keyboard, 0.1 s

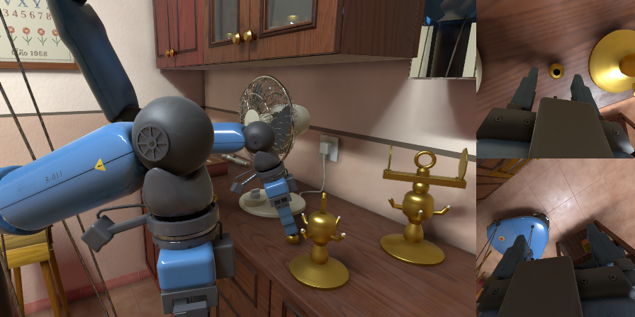R -41 275 274, 8 99 -6, 15 -7 -99, 94. L 124 337 687, 35 94 0, -1 1 -100, 54. Base. Camera 389, 0 25 97, 100 0 0

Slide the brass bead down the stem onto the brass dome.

L> d1 f1
